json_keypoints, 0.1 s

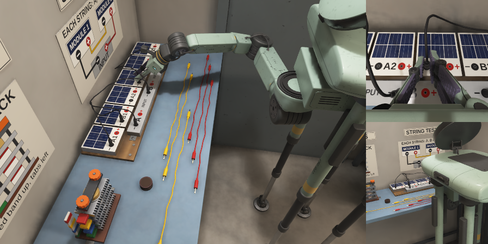R 803 -217 69, 71 -4 -70, -5 -100 0, 11. Camera 499 699 806, 8 -67 -74, -99 -12 -1
{"arm": {"points": [717.7, -212.5, 153.2, 804.0, -201.6, 69.1, 802.4, -232.6, 69.1]}}

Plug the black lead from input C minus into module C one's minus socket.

{"arm": {"points": [720.1, -213.6, 151.9, 804.0, -207.2, 65.6, 802.8, -229.1, 65.6]}}
